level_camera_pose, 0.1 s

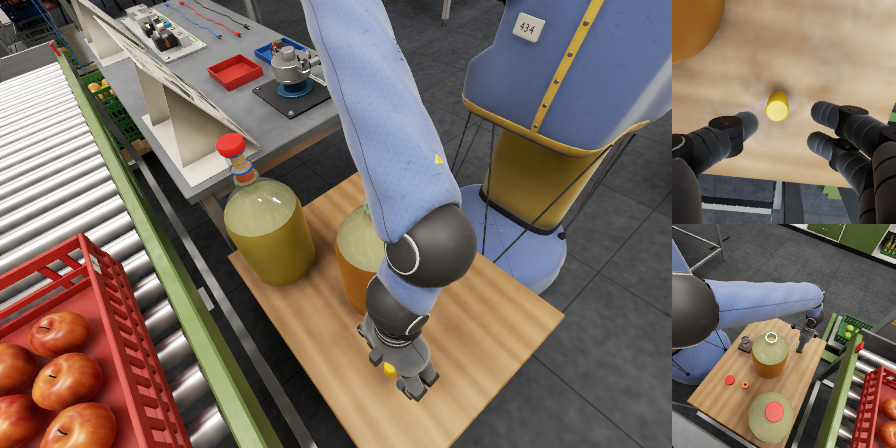R 30 625 161, 0 100 -1, 67 -1 -74, 45, tips 0 -35 177, 15 33 178, -15 33 178. Camera 708, -10 78 62, 99 12 0
R508656290500600499567499426045t500500500i500500500m500500500

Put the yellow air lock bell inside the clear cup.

R507658291500600499567499426041t500505500i500496500m500496500
